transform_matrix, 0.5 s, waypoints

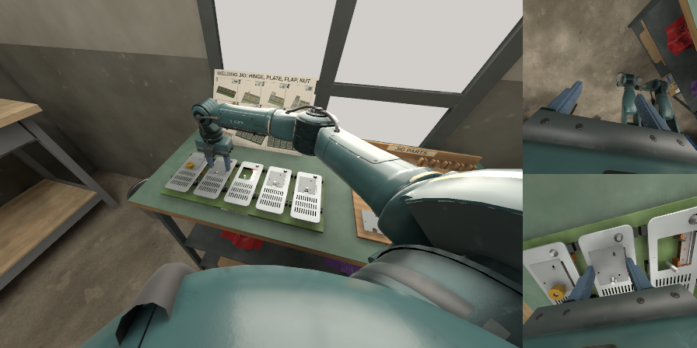R 589 -94 45, 0 0 -100, -65 -76 0, 55. L 309 331 209, 0 0 -100, -5 -100 0, 94. Base. Head -25 46. Camera 102 -34 482, 63 -30 -72, -43 -90 0
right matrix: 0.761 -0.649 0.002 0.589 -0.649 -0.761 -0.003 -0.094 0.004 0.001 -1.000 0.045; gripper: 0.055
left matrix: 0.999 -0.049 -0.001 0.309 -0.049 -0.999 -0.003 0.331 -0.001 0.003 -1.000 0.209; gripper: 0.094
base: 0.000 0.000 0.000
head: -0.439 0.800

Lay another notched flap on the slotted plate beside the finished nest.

right matrix: 0.761 -0.649 0.003 0.589 -0.649 -0.761 -0.003 -0.094 0.004 0.001 -1.000 0.050; gripper: 0.071
